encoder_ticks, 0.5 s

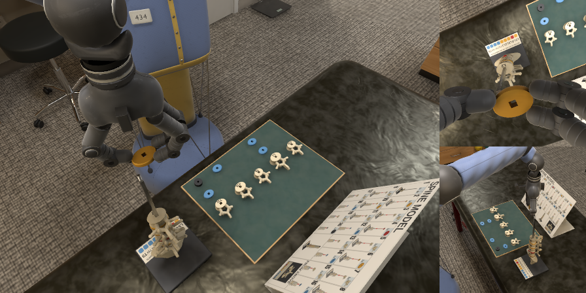R joints 143 26 -130 97 -74 44 69, 760 -190 1130, -1 0 -100, 14 99 0, 32, tips 0 -29 159, 15 26 160, -15 26 160. Torso joints 522. Base. Camera 1097 -186 1551, -56 23 -79, 41 91 -3
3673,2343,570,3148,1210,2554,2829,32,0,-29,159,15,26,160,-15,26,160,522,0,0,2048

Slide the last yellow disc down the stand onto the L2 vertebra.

3663,2353,551,3146,1217,2535,2813,18,0,-24,157,15,22,159,-15,21,159,522,0,0,2048
